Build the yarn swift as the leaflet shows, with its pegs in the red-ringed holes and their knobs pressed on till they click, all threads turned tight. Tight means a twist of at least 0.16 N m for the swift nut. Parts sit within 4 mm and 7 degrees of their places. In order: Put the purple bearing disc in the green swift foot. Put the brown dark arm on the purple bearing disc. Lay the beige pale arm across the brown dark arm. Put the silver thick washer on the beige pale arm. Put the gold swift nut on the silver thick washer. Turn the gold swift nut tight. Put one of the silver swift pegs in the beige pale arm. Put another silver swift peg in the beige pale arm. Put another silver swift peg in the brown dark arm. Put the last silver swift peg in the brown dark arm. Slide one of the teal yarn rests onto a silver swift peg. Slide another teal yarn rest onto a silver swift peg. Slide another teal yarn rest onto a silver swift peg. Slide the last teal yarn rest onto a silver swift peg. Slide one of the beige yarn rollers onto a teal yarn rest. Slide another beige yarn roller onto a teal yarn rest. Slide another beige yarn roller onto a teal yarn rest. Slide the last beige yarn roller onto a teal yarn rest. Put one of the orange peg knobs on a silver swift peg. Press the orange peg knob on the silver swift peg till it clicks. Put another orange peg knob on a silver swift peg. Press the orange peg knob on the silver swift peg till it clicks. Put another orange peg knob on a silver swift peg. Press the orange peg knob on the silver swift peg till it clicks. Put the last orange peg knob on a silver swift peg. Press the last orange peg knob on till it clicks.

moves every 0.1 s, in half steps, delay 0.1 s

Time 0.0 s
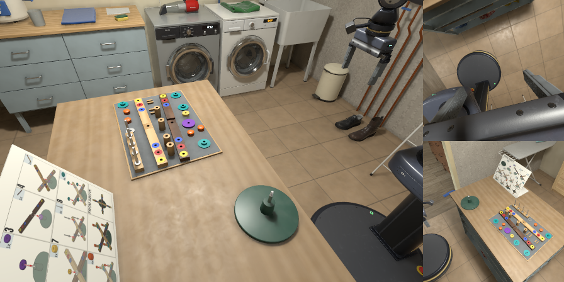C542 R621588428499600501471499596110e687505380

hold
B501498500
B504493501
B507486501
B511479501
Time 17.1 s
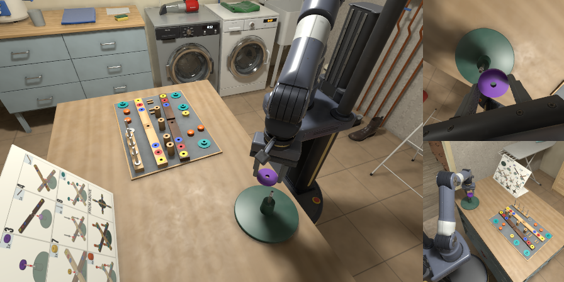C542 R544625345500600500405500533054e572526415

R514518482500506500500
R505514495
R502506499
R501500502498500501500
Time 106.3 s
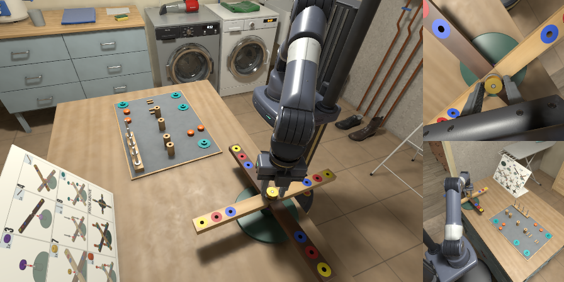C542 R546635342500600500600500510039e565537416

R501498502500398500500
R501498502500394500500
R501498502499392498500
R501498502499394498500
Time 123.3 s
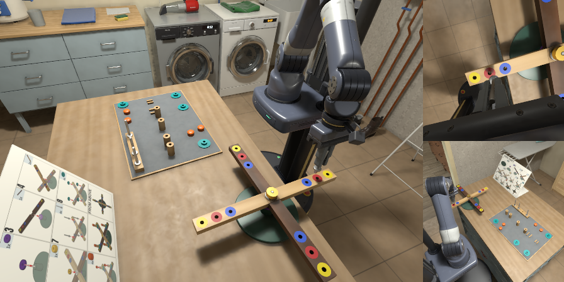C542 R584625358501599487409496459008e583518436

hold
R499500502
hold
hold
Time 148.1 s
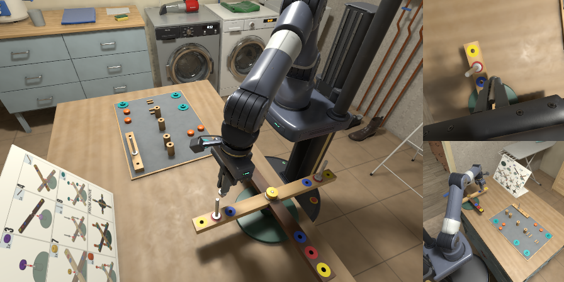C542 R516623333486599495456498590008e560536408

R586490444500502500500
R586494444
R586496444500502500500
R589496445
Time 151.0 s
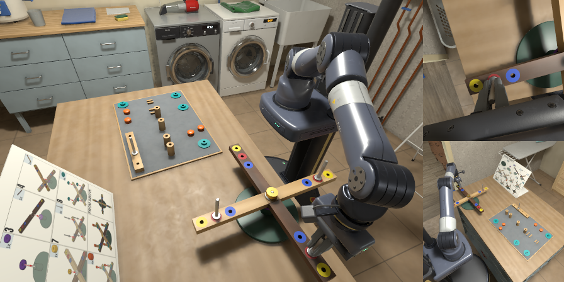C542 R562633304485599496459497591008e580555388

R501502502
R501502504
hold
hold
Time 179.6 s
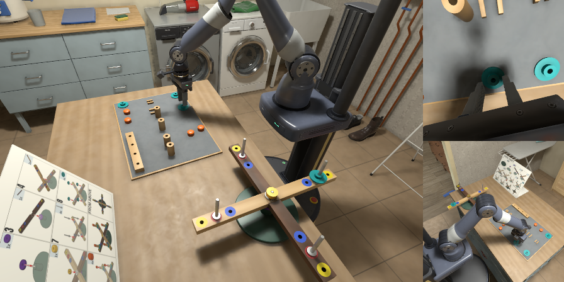C542 R470652475499600500448499585036e528530473

R500516500500502500500
R502512499
R502508499
hold
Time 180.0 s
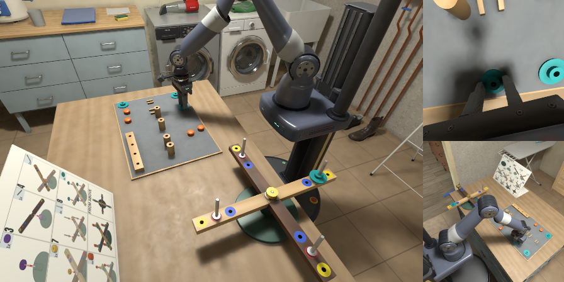C542 R470655475499600500448499586036e526532473

hold
R500498500500500500464
hold
hold
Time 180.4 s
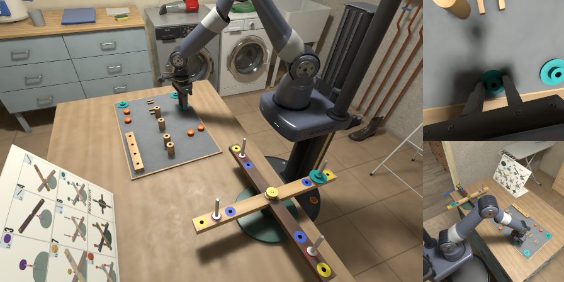C542 R470655475499600500448499586027e526532473

hold
hold
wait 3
R502482501
R503462497
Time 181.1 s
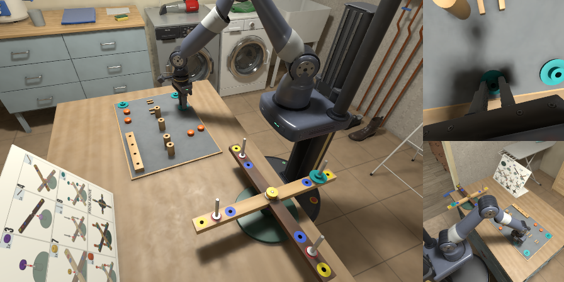C542 R470655475499600500448499586021e527531473

R515444479
R528434457
R541436437499502498500
R548442423499504498500
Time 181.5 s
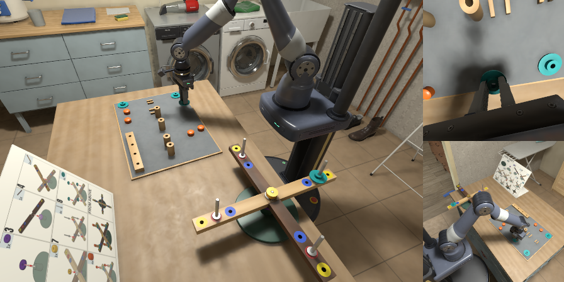C542 R474642469499600500449499586021e537523468

R551448418500504500500
R552452416500504500500
R553456413
R552460414499504498500
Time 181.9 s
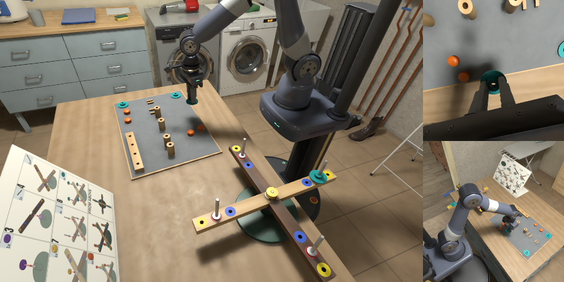C542 R487630448499600501451499587021e550515461

R553462413
R555462411498504501500
R555464411
R553468411498504499500
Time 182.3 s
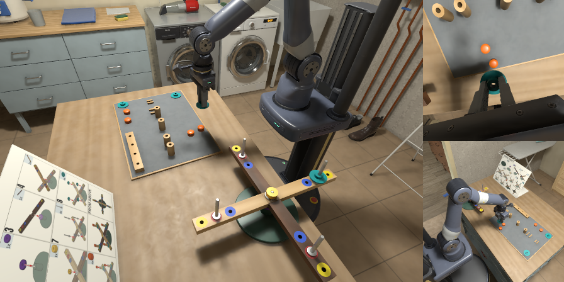C542 R499622428499600500454499589021e561511456

R555470411499504498500
R553470411
R554472407498502501500
R554474407498504499500
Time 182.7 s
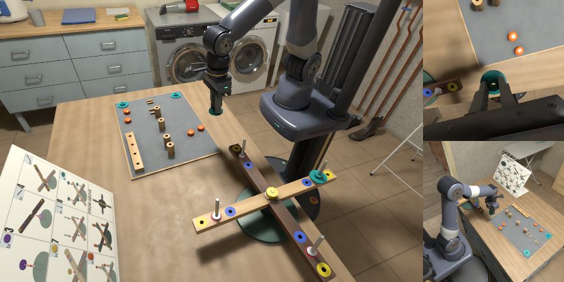C542 R509616411499600501456499590021e567510451

R554476409498504499500
R553480411500504500500
R552486414500504500500
R547492421
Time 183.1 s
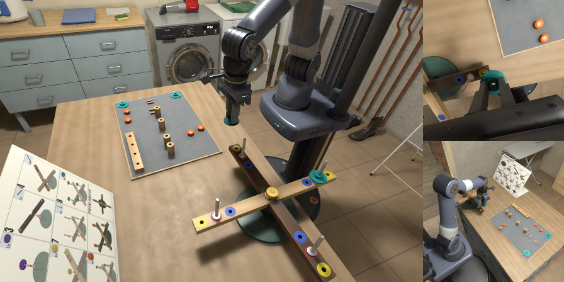C542 R523611388499600501459499591021e571511445

R535504443
R520512468
R509510485
R501504498
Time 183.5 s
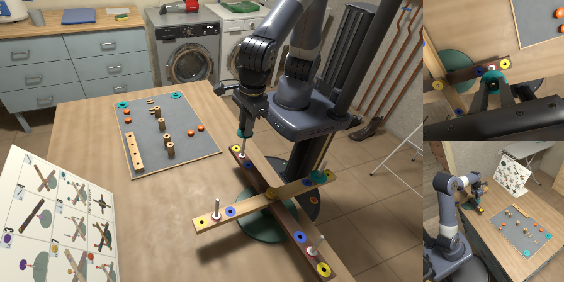C542 R529613379500600500459500591021e571512440

hold
hold
hold
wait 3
R499498504
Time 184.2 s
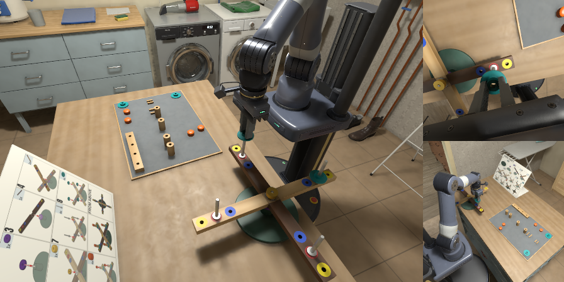C542 R529613379500600500459500591021e570512440

hold
hold
hold
R501510502
R501520502
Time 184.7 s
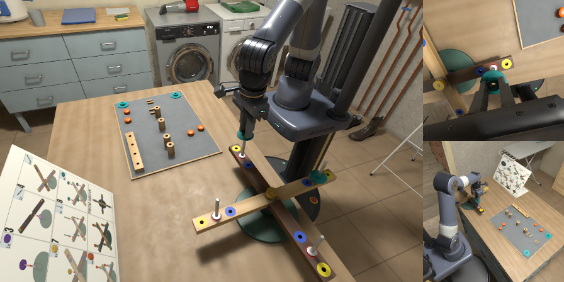C542 R528614379500600500459500591021e570512440

R501518502
R501512502
R501510502
R501512502
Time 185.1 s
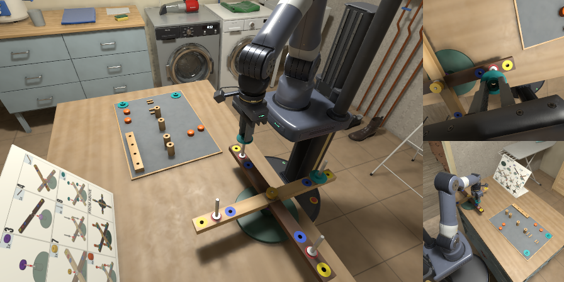C542 R528617379500600500459500591021e569513438

R501518504
R499528504
R499532502
R501532502
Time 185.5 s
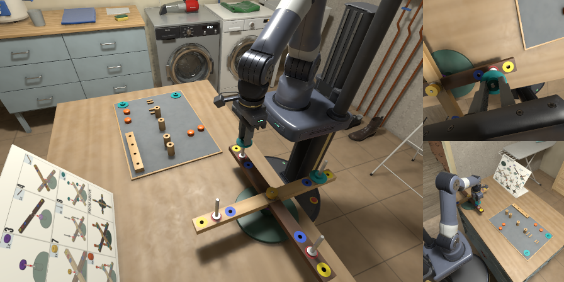C542 R528622379500600500459500591021e567514436

R501532502
R501532502
R501532502
R501532502498500501500
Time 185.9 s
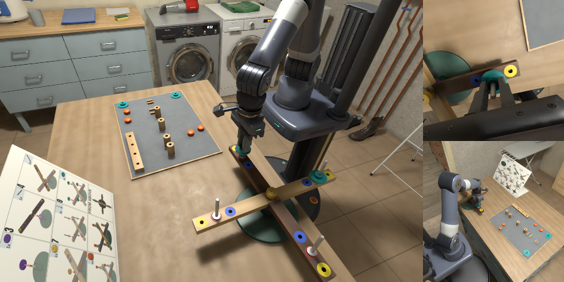C542 R528630379500600500459500591021e565517433

R501522502
R501510502
R501504502
R501502502
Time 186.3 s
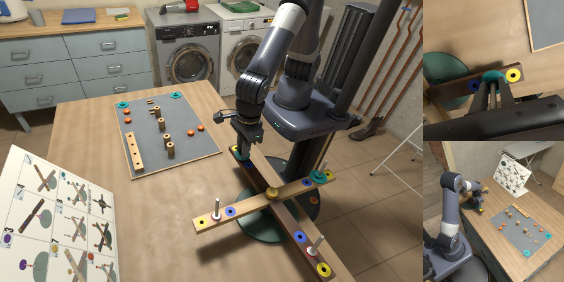C542 R528634379499600499459500591021e564518431

hold
hold
R501500502500500500515
hold
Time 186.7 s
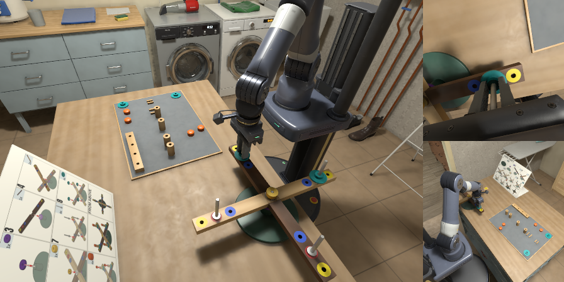C542 R528635379499600499459500591027e564518431

hold
hold
hold
hold
R501480502
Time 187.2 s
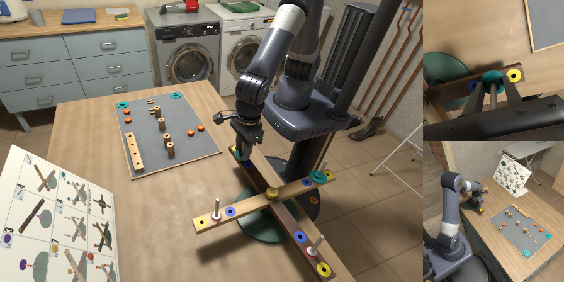C542 R528634379500600500459500591036e564518431

R501458502
R501434502
R497416505
R480418520501502502500
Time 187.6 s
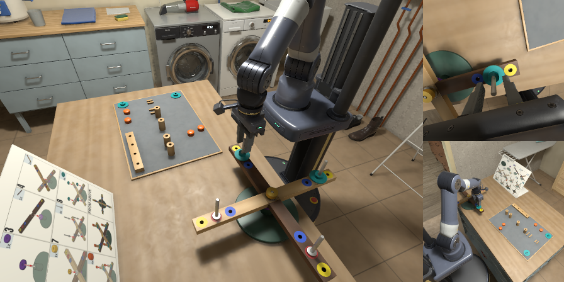C542 R528621379499600499459500591036e568514437

R458432536499502502500
R435460550497504505500
R418488563498506507500
R415506568498506509500
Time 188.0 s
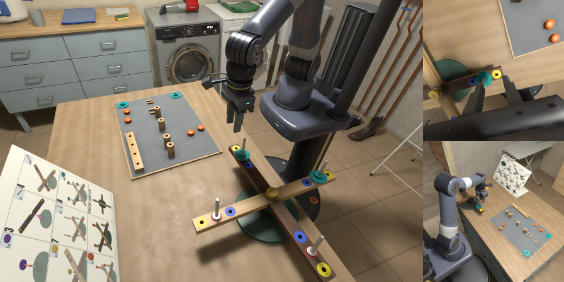C542 R515612389496600498462500592036e568511445

R413512569496504509500
R415516568496504509500
R415518568497506511500
R414518566497506511500
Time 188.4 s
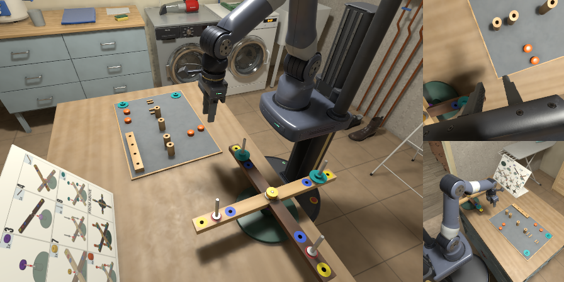C542 R495615404489599495465501594036e561513449

R416520566498506509500
R416522566498504509500
R414522566499504511500
R414522566497506511500
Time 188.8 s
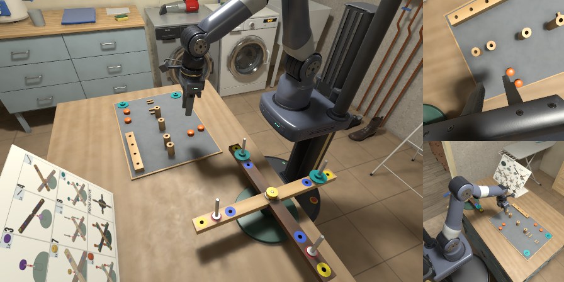C542 R474621420481598494469500595036e551516451

R414522566497506511500
R416524566498506509500
R418524565498506509500
R418526565499506511500
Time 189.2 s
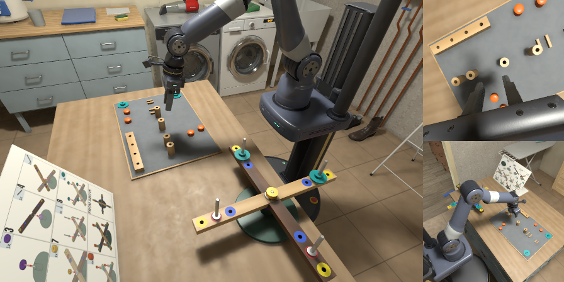C542 R455626434475596493474500596036e540522456

R416526566499504511500
R416526566499504511500
R416526566497506511500
R418526563497506511500
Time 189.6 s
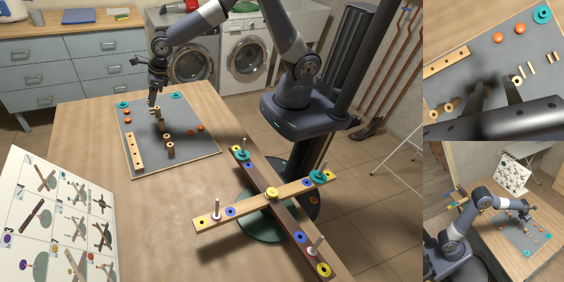C542 R436633449467594492477500597036e528531461

R418528565498506509500
R418528565500506506500
R418530565499506504500
R418530565
